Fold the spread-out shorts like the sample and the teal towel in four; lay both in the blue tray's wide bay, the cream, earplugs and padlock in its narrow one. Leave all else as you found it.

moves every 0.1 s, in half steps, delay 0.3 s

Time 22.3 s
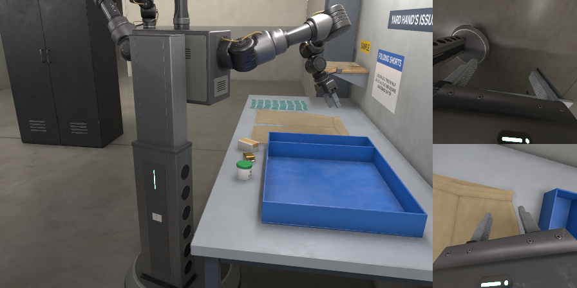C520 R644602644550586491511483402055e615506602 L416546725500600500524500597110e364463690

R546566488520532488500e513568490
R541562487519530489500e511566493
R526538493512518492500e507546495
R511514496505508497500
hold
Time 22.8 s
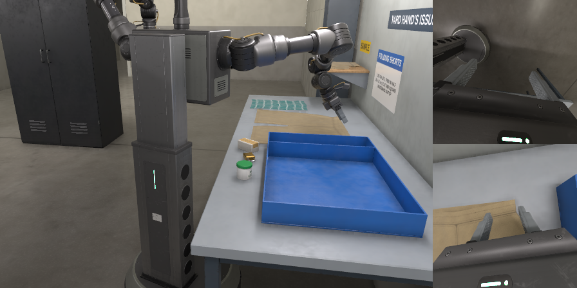C520 R655618640556582489483498401055e619523600 L417546725500600500524500597110e364463690

hold
R497500500
L486518499500508500460
L458550498500522500460
L437578496498532499460
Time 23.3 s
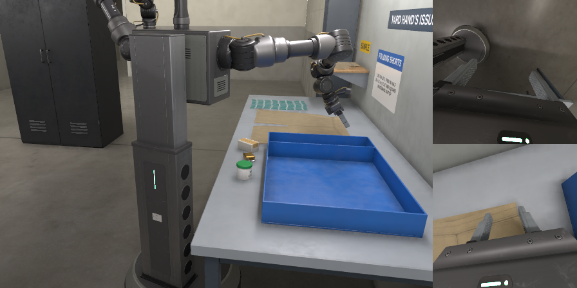C520 R656618640556582489482500402055e619525599 L416546725500600500524500597110e364463690

L427590496500536497460
L428590497500536497466
L433588495500536497500e435574502
L435588495501538496500e444570494
L437588493502536497500
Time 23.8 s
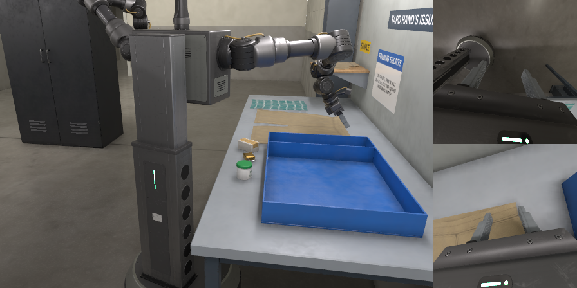C520 R655618640556582489482500402055e619525599 L402564725502600499547500588060e350477692

L435592495502536497500e438600492
L438594494501536496500e440608488
L445598495501538496500e456584485
L451600494502536497500
L468602492502536497500
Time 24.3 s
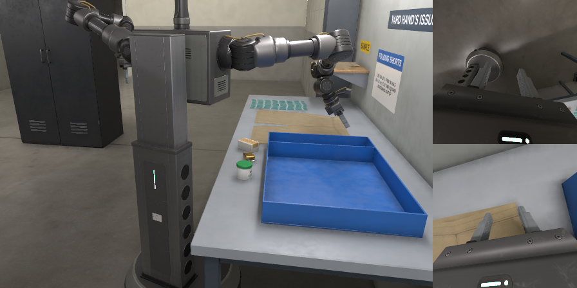C520 R656619640556582489482500402055e619525599 L387587723506600499573497569055e335500690

L493602492504536495500
L527592491502536494500
L565572492502536494500
L590546492503536492500
L599526491505532494500
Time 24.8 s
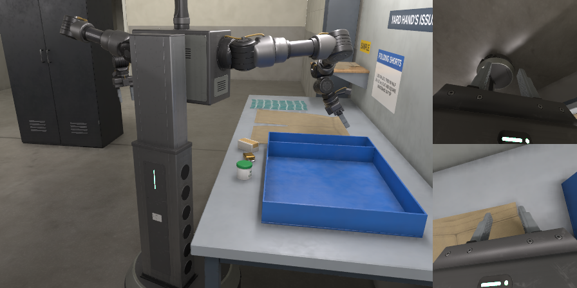C520 R656619640556582489482500402055e619525599 L382612721510600498590492542055e331515691

L596512492504530495500e542622551
L585504493504526495500e549580551
L574498497502524497500e549534554
L566498494502522497500e547516550
L575498493504524495500e552510554
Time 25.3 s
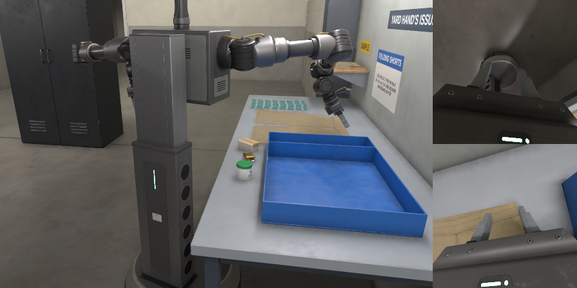C520 R656618640556582489482500402055e619525599 L406619719515599497598486514055e338545703

L594494488503528492500e566510562
L611492486505534491500e584508571
L614490485505536491500e597502571
L613490483506536492500e601490569
L614488478506536492500e608476567
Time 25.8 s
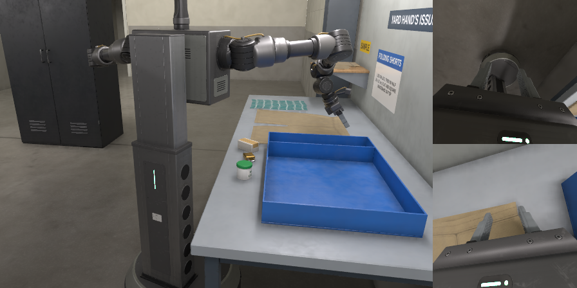C520 R655618640556582489482500402055e619525599 L426618717518598497598481492055e354548718

L611488476507534491500e608470557
L611488473506534489500e610464548
L610488470506536489500e616458541
L607488468507536491500e619456533
L608490463509536489500e619470523
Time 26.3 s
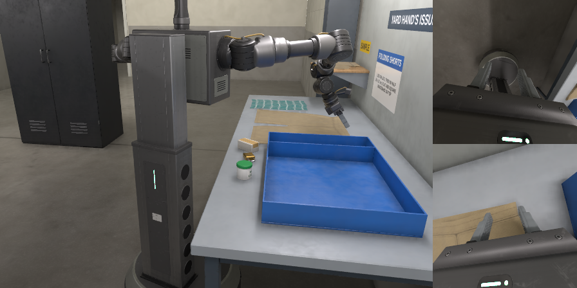C520 R656619640556582489482500402055e619525599 L454616712524597496589476461055e381543734

L606492456509534489500e616490515
L605494451509534489500e617504506
L602496445510536490500
L599498443511534489500
L596500436511534489500
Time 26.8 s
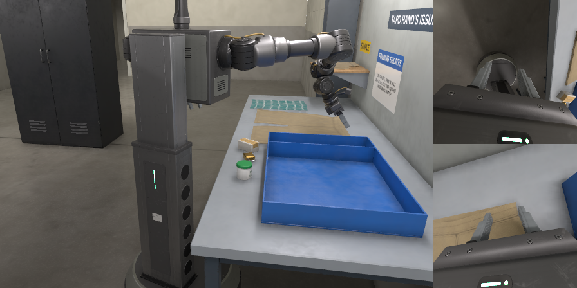C520 R656619640556582489482500402055e619525599 L481614702530595494571473434055e411537740

L592502432511534489500
L588502427511534489500
L584504423511534489500e604512465
L580506421511534489500e601510460
L577508418513534487500
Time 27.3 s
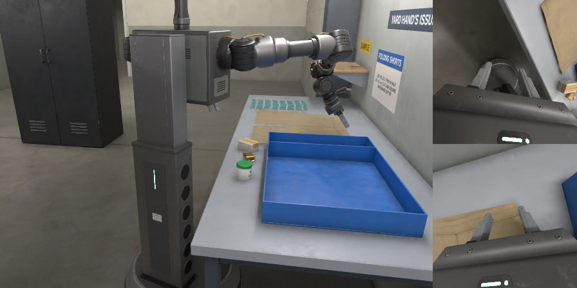C520 R656619640556582489482500402055e619525599 L505614686537593493545476414055e440540736

L574510416513532487500
L572510412514532488500
L569510412514532488500
L566510410516532487500
L566512407516532487500
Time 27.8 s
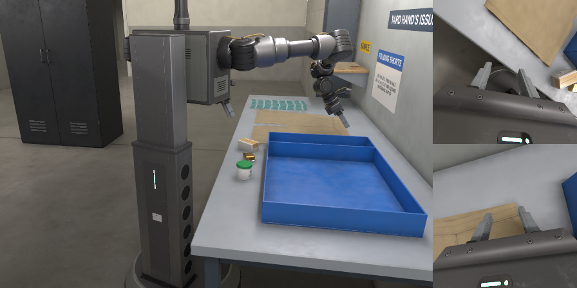C520 R656619640556582489482500402055e619525599 L525616665544590492516483403055e465544723

L565512408516532487500e567528428
L562514409516532487500
L547510430511524489500
L523504465
hold
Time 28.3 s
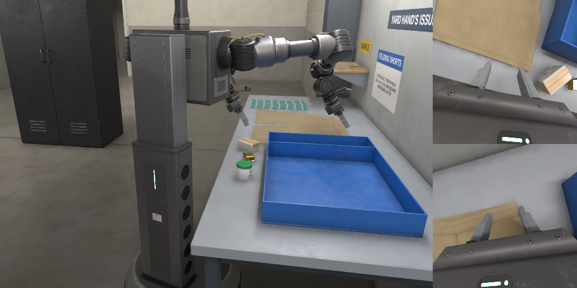C520 R656619640556582489482500402055e619525599 L542619642550586491487497401055e484550705

L498498503500500500500
hold
hold
R506516499 L503514492
R512530501 L507528485
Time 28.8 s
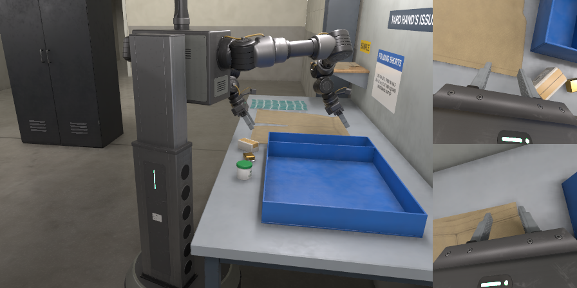C520 R656619640556582489482500402055e619525599 L544620638552585490482500402055e487550701

R516540502e502534504 L509536482
R516538502e503536500 L509536482
R514538501e502538497 L509536482
R513536503e501536498 L508534481
R509530502 L504526488e499530489
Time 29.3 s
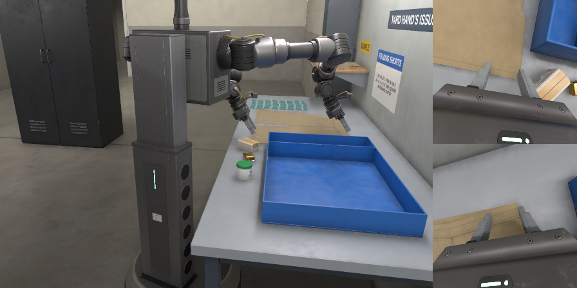C520 R658626641556582489482500402055e619531600 L546626634552585490482500402055e487555698

R504520501 L502516494e492528497
R500512500 L500512500e487530500
R497512500 L497512500e488528499
R497512500 L497514500e490524500
R500512500 L500512500
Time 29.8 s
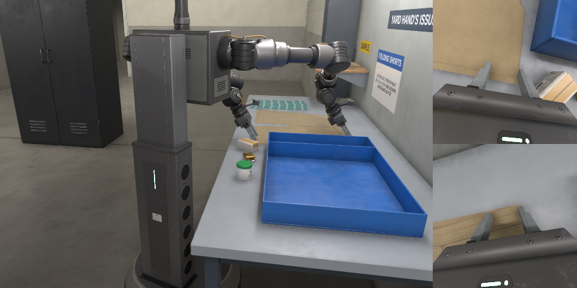C520 R660632641556582489482500402055e619537601 L548632632552585490482500402055e487562695

L500508500
hold
hold
hold
R498506499 L502504501
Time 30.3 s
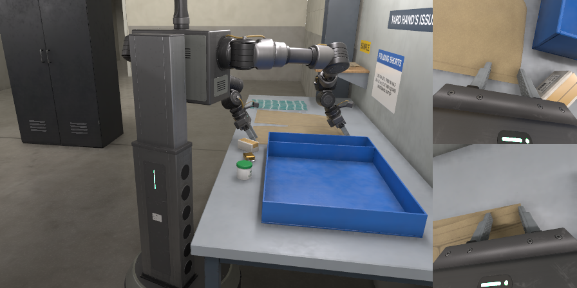C520 R660634641557582490482500402055e619538601 L547634632552585490482500402055e485566695

R498508499 L502506501
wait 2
R502508501499500502493 L500506503499500502493
R502508504499500502490 L501506506499500502490
R501508506 L501506508
R501508506499500502490 L503506510500500500490
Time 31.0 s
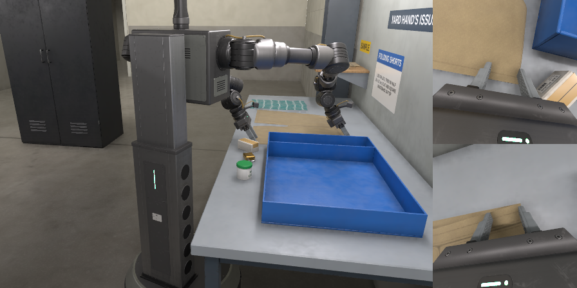C520 R660634641557582490482500402055e619538601 L547634632552585490482500402055e485566695

R501508506 L502506507500500500492
R503508505499500502493 L502506507500500503490
R503508505 L502506507
R503508505499500502495 L502504507499500502495
R502508507 L503504510
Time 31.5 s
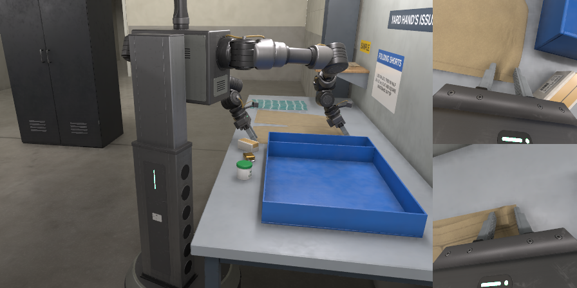C520 R660634643557582489482500402031e618538603 L548634633553584491482500402031e484566697

R502508507499500502494 L503504510500500500495
R502508507 L503504510
R503506505502500501495 L502504507500500503494
R503508505 L502504507
R503506505499500502494 L502504507499500502494
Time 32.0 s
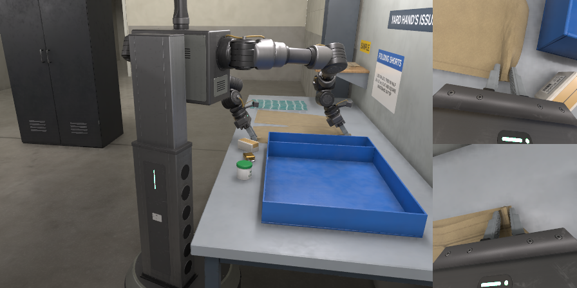C520 R661634644557582489481500402020e618538605 L548634635553584490482500402021e484565698

R503506505499498502500 L501504508500500500500
R503508505499498502497 L503504510500500500495
R502506507500500500500 L501504508
R504506508500500500495 L502504507502500501494
R504506508 L501504508502500501494
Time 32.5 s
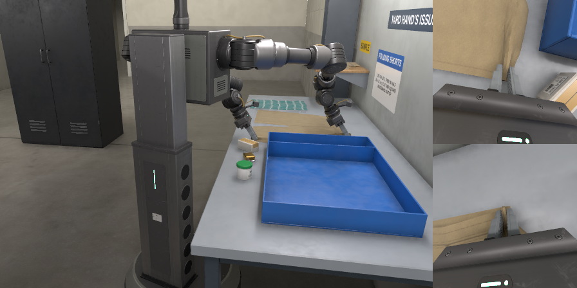C520 R661634645556582490482500402009e618538605 L548634636553584490482500402011e483565699

R502506507 L501504508499500502495
R502506504 L501504506499500502495
L502504504500500500495
L500504503502500501500
hold
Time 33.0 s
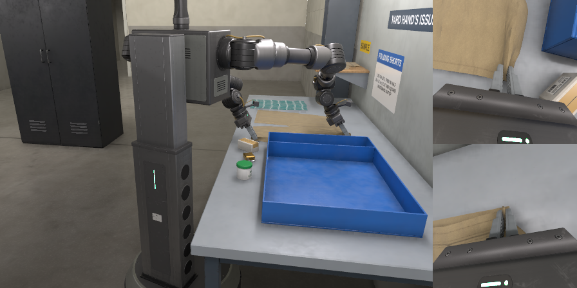C520 R661634647557582489482500402006e617539607 L548634638552585490482499402009e482565700

hold
R502502501502500501500 L502494501
R502496501504500501500 L500482503
R500486503506500499500 L503464502499500502500
R500476503508500499500 L502452504
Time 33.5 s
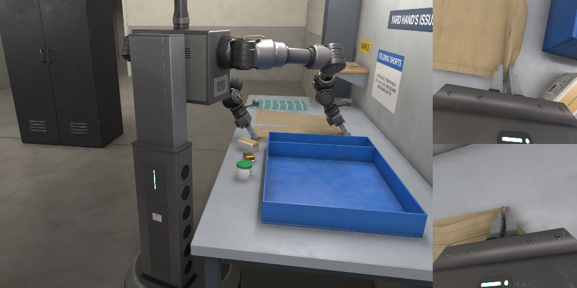C520 R661634647557582490482500402006e618539607 L548634638552585490482500402009e483565700

R499468504510500497500 L502444507497500500500
R499466504510500497500 L503440512497500500500
R501466508510500497500 L503440515496500502500
R503468510508500499500 L505442519
R502468514508500499500 L507442523498500503500
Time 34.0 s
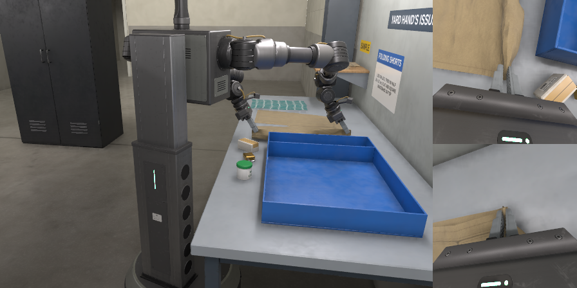C520 R661627648558582496482507402006e619535602 L549621640552585489482498402009e484557702

R502468514508500499500 L505442527
R500470516510500497500 L505444529497500500500
R501470518510500497500 L506448531497500500500
R502472520508500499500 L507450536496500502500
R503472522507500498500 L509452540
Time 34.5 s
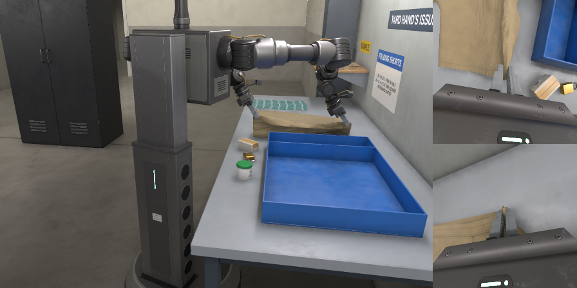C520 R662620651558581502482514403006e620532598 L551608645550585487482496402009e483546706

R504474524507500498500 L509452543496500502500
R503474525507500498500 L508454545
R503476525506500499500 L508456547496500502500
R503476528506500499500 L510458551
R504478531506500499500e495484516 L511462554497500500500
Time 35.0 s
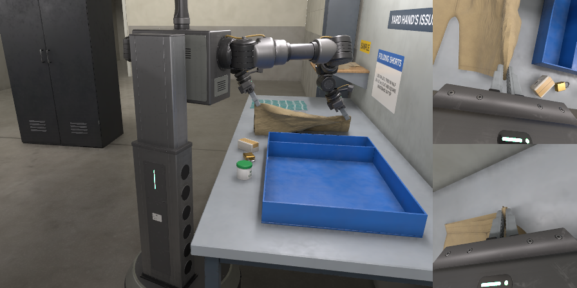C520 R662614657560580507483521404006e620529598 L553595655549586484482492402009e479537712

R504480531507500498500 L511464557497500500500
R504482531 L511466557496500502500
R505482532504500498500 L511468560496500502500
R507484533 L510472561
R505488532503500500500 L512476563497500500500
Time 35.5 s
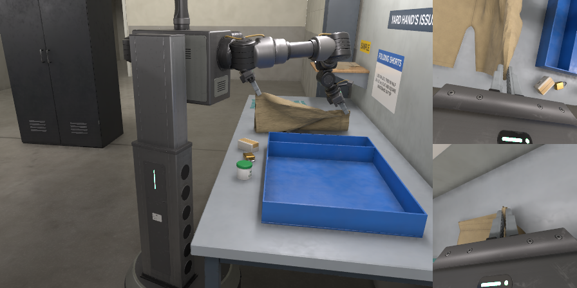C520 R663608664560579510483526405006e619527601 L556586669548586482482489402009e474531717

R506488535503500500500 L512478566497498500500
R506488535 L512482566496498502500
R506490538 L511486567496500502500
R506494538 L511490567
R506496538 L512492568497500500500
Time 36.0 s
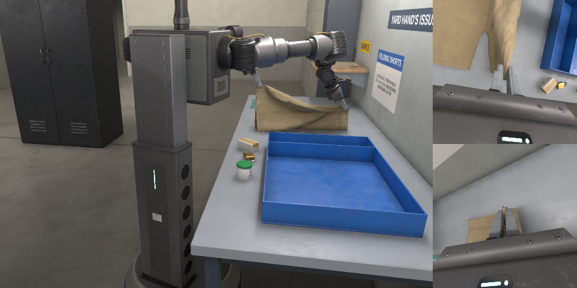C520 R665605673561579512483528405006e617526608 L559580685547586479483486402009e470527721

R507496533 L512494563497500500500
R503498522 L508496542
hold
hold
hold
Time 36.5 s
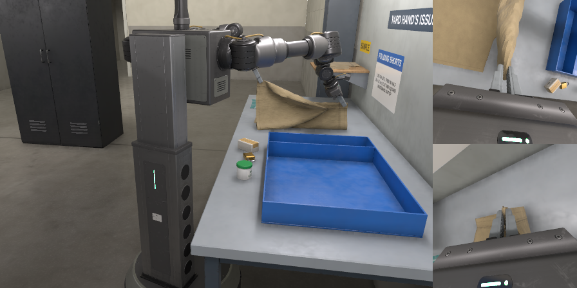C520 R666604681560579512483528405006e614527617 L562578701546586477482483403009e469524721

hold
R500498500
hold
hold
hold
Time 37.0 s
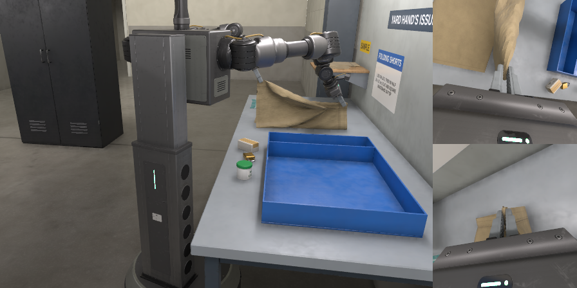C520 R666604681561579512483528405006e614527617 L562578701546586477482484403009e469524721

hold
hold
hold
hold
hold
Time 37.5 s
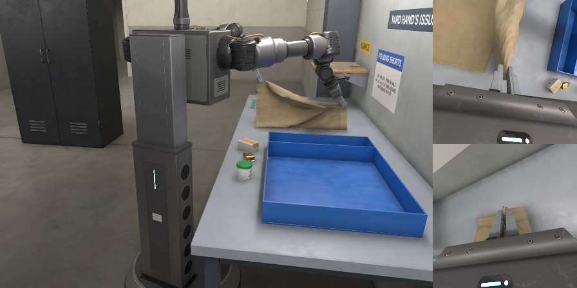C520 R666604681561579512483528405006e614527617 L562578701546586477482484403009e469524721

hold
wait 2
R498500496 L497498498 B501500501
R497500495 L497498495 B503500501
R496498492 L495500493 B504500500
R496500492 L496502492499500502500 B505500500
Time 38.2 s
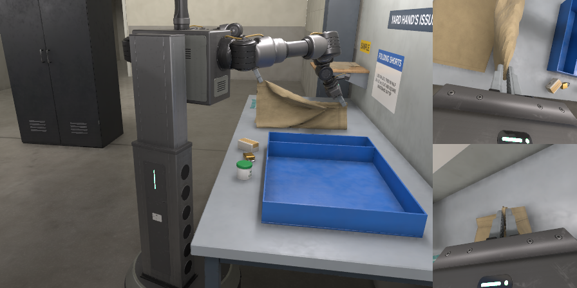C520 R666604681561579512483528405006e614527617 L561578701546586477482484403009e469524721

R494500488 L495500491 B506500500
R493500487 L493498487 B507500500
R492498484 L491498485 B508500500
R492498484 L490500484 B509500500
R491500483 L489500481 B510500500
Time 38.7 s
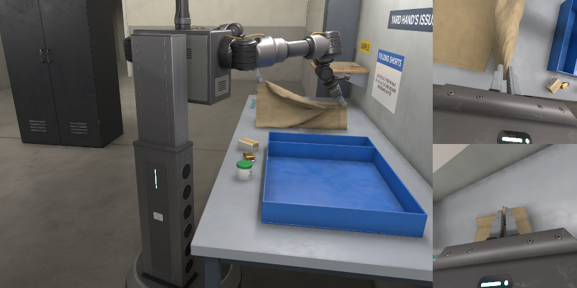C520 R666604681561579512483528405006e617526616 L562578701546586477482483403009e470524724

R489500481 L489500481 B511500500
R488500480 L489498479 B512500500
R487498477 L487498477 B512500500
R486500476 L486500476 B513500500
R485498473 L484500475 B514500500
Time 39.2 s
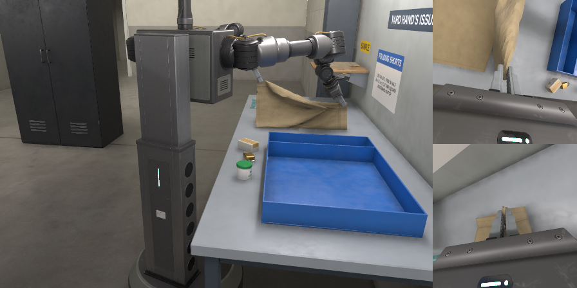C520 R667604681561579512483528405006e621526616 L562578701546586477482483403009e471525730

R484498475e506494479 L484500472 B515500500
R485500473e506494479 L484500472 B516500500
R484500472e506496479 L484498472 B516500500
R484500469e506496477 L482500471 B516500500
R484500469 L482500471 B517500500
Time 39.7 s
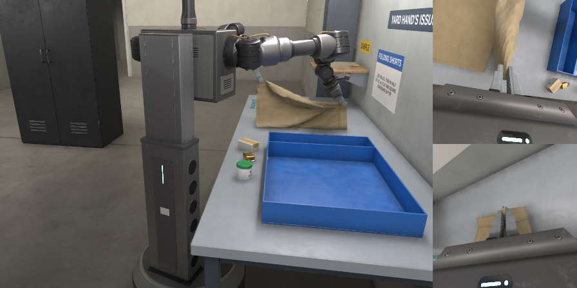C520 R667604681561579512483528405006e626525617 L562578701546586477482483403009e473526737

R482498468 L482500468 B517500500
R482500468 L482498471 B517500500
R484500469 L482500468 B517500500
R482500468 L482498468 B518500500
R482500468 L482500468 B518500500
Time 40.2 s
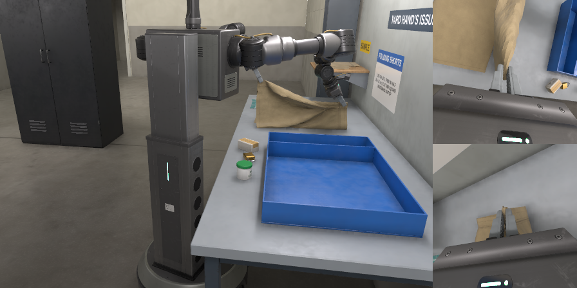C520 R667604681561579512483528405006e632524618 L562578701546586477482483403009e477527745

R482500468 L481498469 B518500500
R484498469 L480500467 B518500500
R484498469 L482498468 B517500500
R482498471 L484500469 B517500500
R484500469 L482498471 B516500500
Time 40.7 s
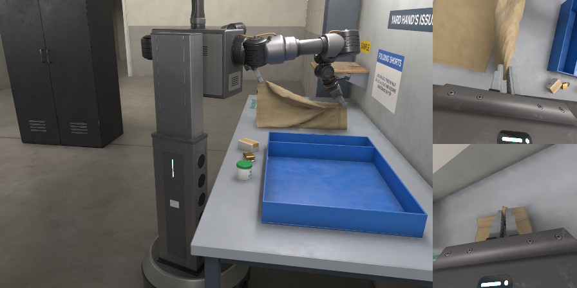C520 R667604682561579512483528405006e637525619 L562578701546586477482483403009e482528753

R482500471 L482500471 B516500500
R484500472 L482500471 B516500500
R484498472 L484500472 B516500500
R485500473 L485500473 B515500500
R485500473 L484498475 B514500500
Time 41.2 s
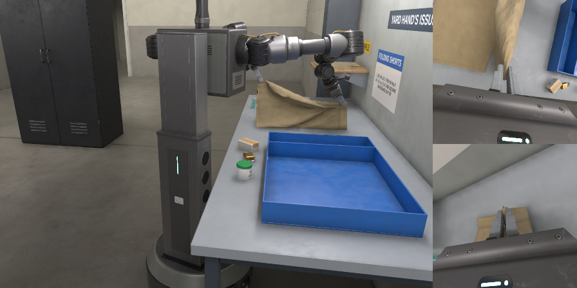C520 R667604682561579512483528405006e641525621 L562578701546586477482483403009e488528760

R486500476 L486498476 B513500500
R487498477 L487498477 B512500500
R489498479 L487500477 B512500500
R489500481 L488500480 B511500500
R490500484 L490500484 B510500500
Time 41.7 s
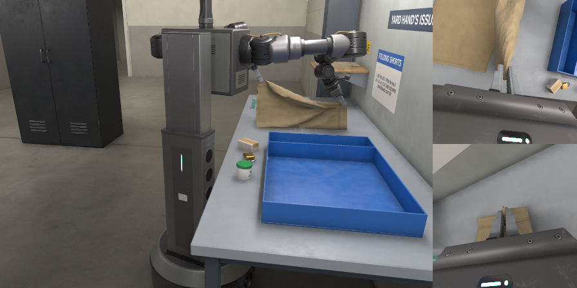C520 R667604682561579512483528405006e645526622 L562578702546586477482483403009e494527764

R491500483 L491500485 B509500500
R491498485e499492494 L491498485 B508500500
R493498487e499494494 L493498487 B507500500
R493498489 L492500488 B506500500
R495500491 L493500492 B504500500
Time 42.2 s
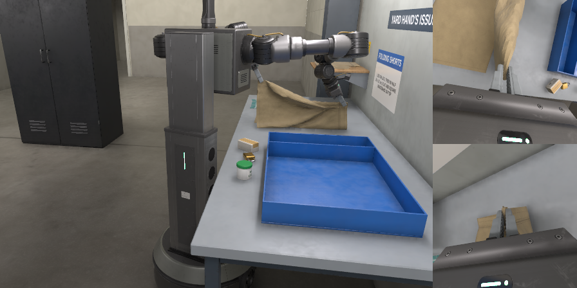C520 R667604682560579512483528405006e647526623 L562578702546586477482483403009e498526768

R497500495 L495500493 B503500500
hold
R498500496 L497500498 B501500500
hold
hold
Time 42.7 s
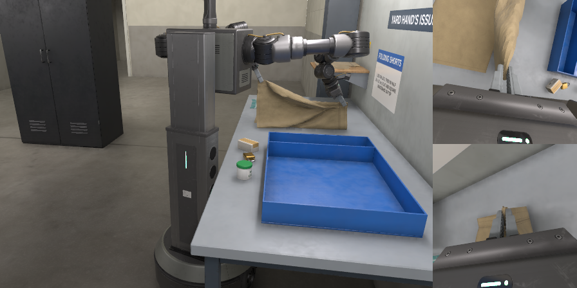C520 R667604682561579512483528405006e648526624 L562578702546586477482483403009e500526769

hold
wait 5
R499498514 L502500527e478482515
R498498529497500500500e502478542 L503502554497500500500e452468531
R500500538e501468557 L507504572494500501500e442474538
R503500541494500501500e498466557 L507508575494500501500e452498531
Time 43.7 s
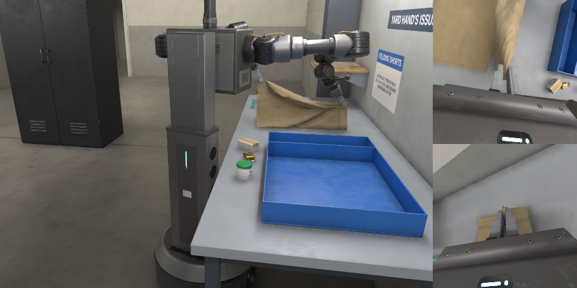C520 R667604682560579512483528405006e648526625 L562578702546586477482483403009e498525770

R506506538494500501500e497482552 L510512571496500502500e460514527
R508508535494500501500e497488549 L512516566496500502500e464520523
R510510533494500501500e497498546 L513520561
R507510533493500502500e496500548 L512522563497500500500
R506512535493500502500 L509526566497500500500
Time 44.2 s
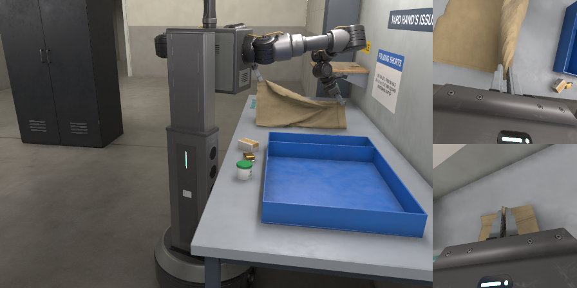C520 R668605692560579509483524404006e648520639 L564580719544586474482479404009e487524778

R505514532492500501500 L509528563496500502500
R506516531492500501500 L510532559496500502500
R505518529492500501500 L509534556496500502500
R506518528490500503500 L509536553
R506520528489500501500 L507538552497500500500
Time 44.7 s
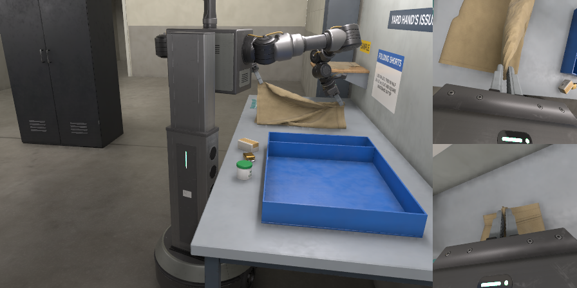C520 R670608700559581504482517403006e646521651 L567587735543585471482476405009e481530781

R505520527489500501500 L506542548496500502500
R504522524489500501500 L506544548496500502500
R505522522488500503500 L506546543496500502500
R505524519488500503500 L506546538496500502500
R505524519486500502500 L506550535
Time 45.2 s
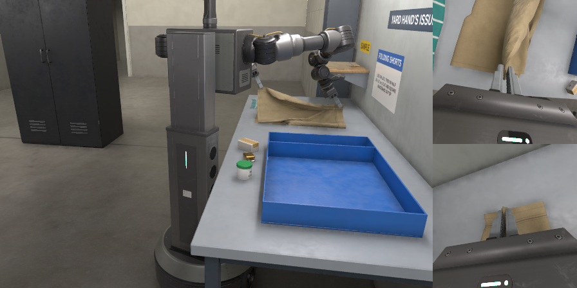C520 R671613707558582496482508402006e644523663 L569597748542585468482472405009e480536782

R505526517486500502500 L504552534496500502500
R503526515486500502500 L504552531
R503526512488500503500 L501548524496500502500
R502516507492500501500 L502532514
L501512506
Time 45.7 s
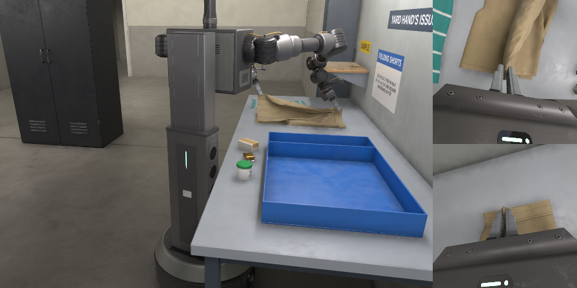C520 R672620712556582487482496402006e639528674 L571609757540584464483469407009e481542780

hold
hold
hold
hold
R500506503490500503500 L499510507494500501500
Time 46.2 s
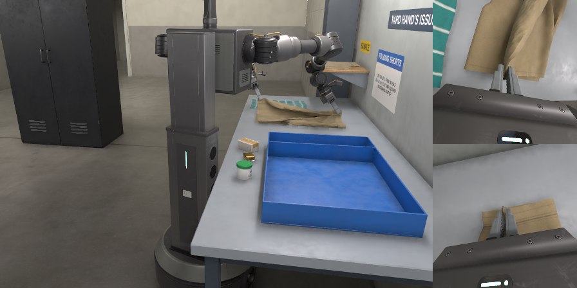C520 R673623713555581482482491402006e638530677 L571615760540584463483467407009e483544779

R502510504479500504500 L502522514490500503500
R504514508473500505500 L501530518488500506500
R503514510473500505500 L502528520488500506500
R502514507473500505500 L501528518488500506500
R502514504475500503500 L500528516486502504500
